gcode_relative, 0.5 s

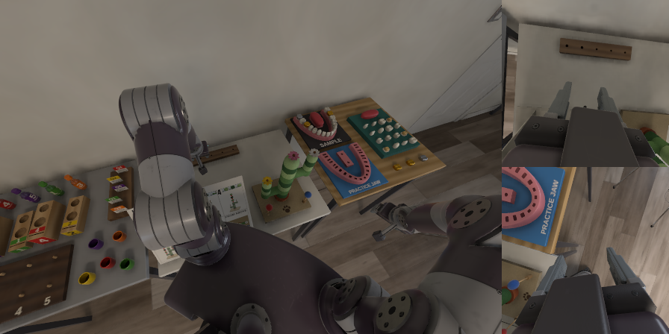R 410 -326 219, 40 -15 -90, -34 -94 1, 78. L 349 430 246, 33 28 -90, 64 -77 0, 52. Base. Head 25 57. Camera 5 30 890, 50 23 -84, 42 -91 0

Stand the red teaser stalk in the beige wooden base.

M2
